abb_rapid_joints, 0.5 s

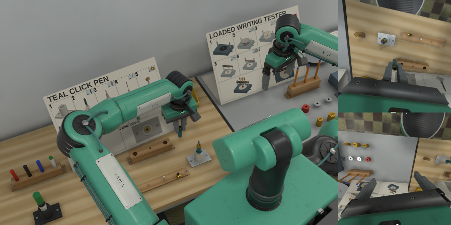R joints 116 87 -89 123 -74 112 -141, 389 -451 1070, 0 0 -100, 0 100 0, 110. L joints 112 3 -106 93 -69 75 -110, 502 -108 967, 1 1 -100, 25 97 1, 14. Torso joints 561. Camera -212 424 2035, 55 -38 -74, -61 -79 -5
T_ROB_R: MoveAbsJ [115.7,87.0,-88.7,122.7,-73.7,111.6,-141.2], vmax, fine, tool0;
T_ROB_R: g_MoveTo 110.0;
T_ROB_L: MoveAbsJ [112.4,2.5,-106.3,93.1,-68.5,74.9,-110.0], vmax, fine, tool0;
T_ROB_L: g_MoveTo 14.2;
Set_torso [560.7];

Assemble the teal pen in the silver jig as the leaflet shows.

T_ROB_R: MoveAbsJ [115.7,87.0,-88.8,122.6,-73.7,111.6,-141.2], vmax, fine, tool0;
T_ROB_L: MoveAbsJ [115.6,-1.2,-103.4,97.1,-65.9,74.6,-102.5], vmax, fine, tool0;
T_ROB_L: g_MoveTo 9.3;
